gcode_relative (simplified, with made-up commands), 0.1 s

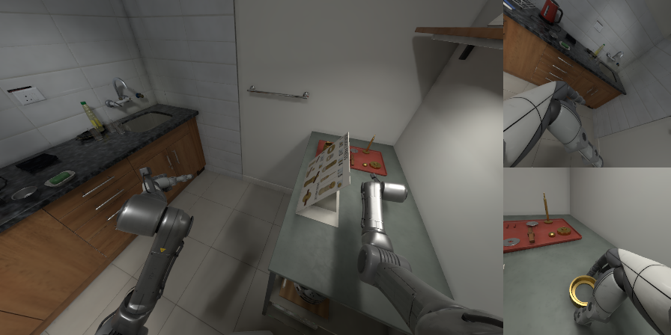R 695 -651 18, 43 13 -89, 29 -96 0, 44, tips 12 9 134, 16 91 135, 7 47 81, -11 43 71. L 577 242 298, 86 -40 -32, -31 -90 30, 73, tips 9 10 133, 17 -111 135, 7 -47 80, -11 -43 71. Base. Head -2 40. Camera 140 -5 694, 76 -3 -64, -4 -100 0

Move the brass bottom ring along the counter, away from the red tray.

T1 G91 G1 X0.0 Y0.0 Z0.0 A0.0 B0.0 C0.0 S40.8
T1 M100 (thumb) -0.2 1.0 0.0
T1 M100 (index) 0.3 2.2 0.0
T2 G91 G1 X0.0 Y0.0 Z0.0 A0.0 B0.0 C0.0 S72.6
